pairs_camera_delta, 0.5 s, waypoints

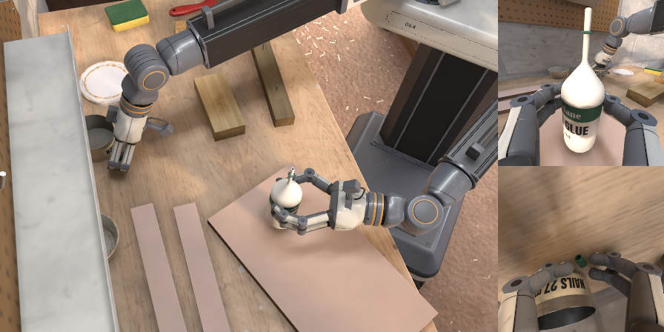R -274 -16 1053, -37 65 67, 3 73 -69, 19, tips 0 -19 128, 12 18 130, -12 17 130. L 60 57 906, -99 -12 12, 16 -82 55, 42, tips 0 32 145, 12 -27 146, -12 -28 146. Camera 1780, 5 -53 -85

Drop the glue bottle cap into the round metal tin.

R: position x=+0 y=+2 z=+2 rotation rx=-0.1 ry=+0.1 rz=+0.0 grip=-10 thumb thumb_x=+0 thumb_y=+5 thumb_z=+1 index index_x=+0 index_y=-6 index_z=+1 middle middle_x=+0 middle_y=-6 middle_z=+0 | L: position x=+0 y=+0 z=+0 grip=-15 thumb thumb_x=+0 thumb_y=-31 thumb_z=-11 index index_x=+0 index_y=+27 index_z=-10 middle middle_x=+0 middle_y=+25 middle_z=-9
